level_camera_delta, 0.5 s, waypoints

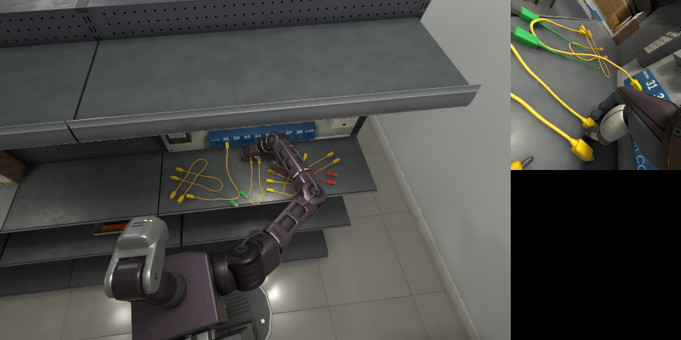R -28 938 594, -6 98 17, -100 -7 2, 9, tips 11 25 105, 18 45 106, 3 48 105, -11 41 102, -23 43 92. Base. Camera 2001, -1 87 50, 100 1 0

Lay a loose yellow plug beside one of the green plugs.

R500490501500500500491t504521493i499491496m500498499r500499499l500500500 B500500500
